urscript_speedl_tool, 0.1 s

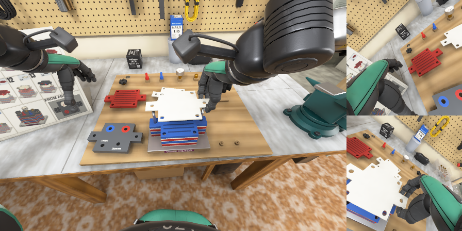R 85 234 253, -6 100 2, -6 -2 100, 27, tips 15 26 124, 23 68 125, 6 68 125, -10 43 55, -22 42 51. L -261 244 306, 0 100 0, 6 0 -100, 96, tips 15 20 118, 21 -114 120, 4 -114 121, -12 -115 117, -28 -112 97. Base. Head 3 44. Camera 391, 0 75 66, 100 0 0

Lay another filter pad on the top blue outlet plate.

speedl(in_tool([-0.003, 0.000, 0.026, 0.00, 0.04, 0.00]), a=5) # right
rq_move(222) # right
set_thumb([0.000, 0.000, 0.000]) # right
set_index([0.000, 0.000, 0.000]) # right
set_middle([0.000, 0.000, 0.000]) # right
set_ring([0.000, 0.000, 0.000]) # right
set_little([0.000, 0.000, 0.000]) # right
speedl(in_tool([0.000, 0.000, 0.000, 0.00, 0.00, 0.00]), a=5) # left
rq_move(0) # left
set_thumb([0.000, 0.000, 0.000]) # left
set_index([0.000, 0.000, 0.000]) # left
set_middle([0.000, 0.000, 0.000]) # left
set_ring([0.000, 0.000, 0.000]) # left
set_little([0.000, 0.000, 0.000]) # left
set_base([0.000, 0.000, 0.00])
set_head([0.00, 0.00])
